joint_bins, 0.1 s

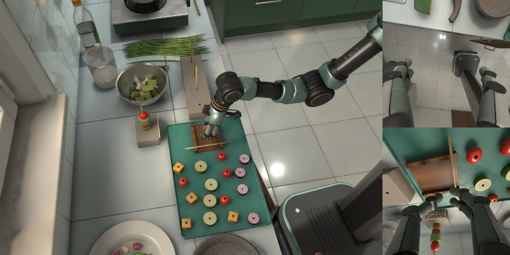R joints 23 6 90 3 -97 -78, 590 -291 91, 27 -6 -96, 23 97 0, 12, tips 0 -15 146, 12 14 147, -12 14 147. L joints -21 136 122 -59 49 -61, 411 362 278, 0 0 -100, 0 -100 0, 126, tips 0 75 145, 12 -74 147, -12 -74 147. Torso joints 775. Base. Camera 768 300 1014, -12 -55 -82, -97 25 -3

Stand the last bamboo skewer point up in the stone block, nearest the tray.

138 126 111 129 121 121 26 128 128 128 128 128 128 128 128 128 128 128 128 128 128 128 255 128 128 128 128 128 128 128 128 128 128 128 128 128
